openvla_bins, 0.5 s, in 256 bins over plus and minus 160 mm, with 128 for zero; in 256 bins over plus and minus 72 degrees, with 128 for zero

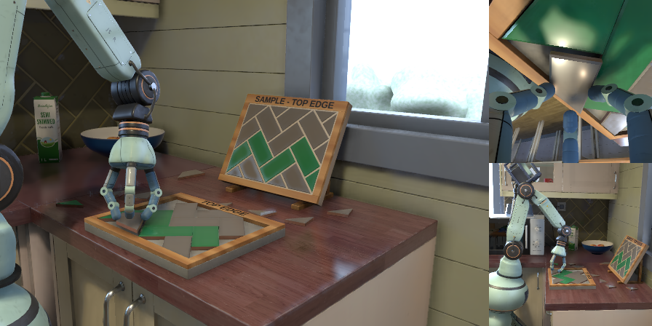R -226 99 917, -1 99 -13, 95 -3 -31, 37, tips 0 -29 147, 24 19 146, -18 10 143. Base. Camera 359, 1 -98 -22

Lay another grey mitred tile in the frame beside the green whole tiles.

128 132 129 129 129 128 41 128 128 128 128 128 128 128 128 128 128 128 128
